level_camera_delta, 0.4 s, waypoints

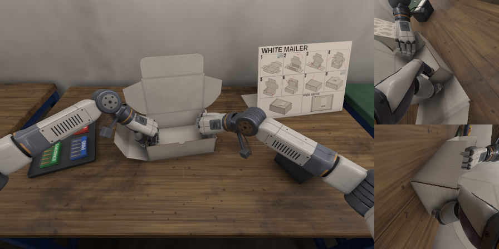R 78 516 508, -5 67 74, -99 6 -12, 3, tips 12 35 123, 20 53 123, 3 53 125, -12 53 121, -27 53 109. L -141 521 414, -5 100 1, -100 -5 -5, 0, tips 17 -40 123, 21 -52 124, 8 -50 125, -12 -47 121, -28 -49 109. Base. Head 0 45. Camera 547, 0 70 71, 100 0 0

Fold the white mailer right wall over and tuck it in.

R502528501504496503497t504513496i501498500m501497499r500498499l501499499 L500512501499500501500t504464479i499519490m498510495r501504498l500499500
